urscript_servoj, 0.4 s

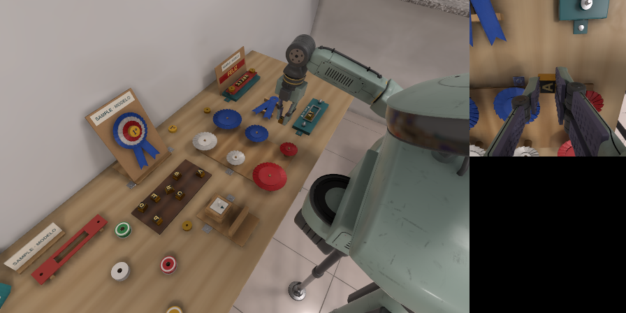R joints 111 105 -71 110 112 -102 -82, 483 -338 965, 0 1 -100, -100 8 0, 19. Torso joints 600. Base. Camera 293 351 1586, 30 -55 -78, -85 -52 4
servoj([1.9433, 1.8371, -1.2334, 1.9275, 1.9584, -1.7790, -1.4230])
rq_move(215)
set_torso([0.600])
set_base([0.000, 0.000, 0.0000])

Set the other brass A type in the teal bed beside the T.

servoj([1.9922, 1.8270, -1.3124, 1.6468, 1.8536, -1.8031, -1.8066])
rq_move(226)
